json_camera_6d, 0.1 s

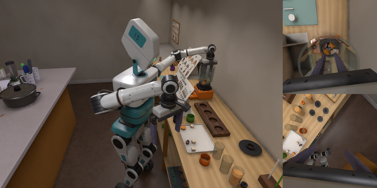R 113 186 797, 2 86 51, -83 30 -47, 128. L 602 -165 1617, 2 86 51, 99 -10 12, 37. Base. Camera 932, -2 -86 -51
{"right": {"position": [0.113, 0.186, 0.797], "rotation": [0.555, 0.416, -0.720, -0.831, 0.298, -0.469], "gripper": 0.128}, "left": {"position": [0.602, -0.165, 1.617], "rotation": [-0.151, -0.506, 0.849, 0.988, -0.098, 0.117], "gripper": 0.037}, "base": [0.000, 0.000, 0.000]}

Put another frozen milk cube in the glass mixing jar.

{"right": {"position": [0.113, 0.186, 0.797], "rotation": [0.555, 0.416, -0.720, -0.831, 0.298, -0.469], "gripper": 0.128}, "left": {"position": [0.602, -0.181, 1.607], "rotation": [-0.151, -0.506, 0.849, 0.988, -0.098, 0.117], "gripper": 0.037}, "base": [0.000, 0.000, 0.000]}
